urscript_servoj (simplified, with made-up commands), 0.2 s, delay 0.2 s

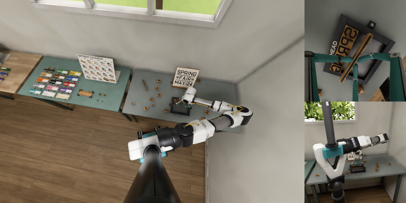R joints 52 90 -87 130 69 -65 -106, 327 -432 34, -3 3 -100, -87 49 4, 13, tips 0 -14 167, 10 7 166, -11 7 166. Torso joints 463. Base. Camera 31 -25 1123, 35 -8 -93, -24 -97 -1
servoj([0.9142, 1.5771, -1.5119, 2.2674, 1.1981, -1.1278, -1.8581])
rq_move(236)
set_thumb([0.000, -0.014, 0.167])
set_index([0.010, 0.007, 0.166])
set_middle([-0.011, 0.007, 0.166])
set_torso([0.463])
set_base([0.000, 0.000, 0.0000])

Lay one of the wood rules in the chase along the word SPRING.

servoj([0.9010, 1.5610, -1.5167, 2.2805, 1.1710, -1.1289, -1.9220])
rq_move(255)
set_thumb([0.000, -0.010, 0.164])
set_index([0.007, 0.005, 0.164])
set_middle([-0.009, 0.005, 0.164])
set_base([0.000, 0.000, 0.0001])
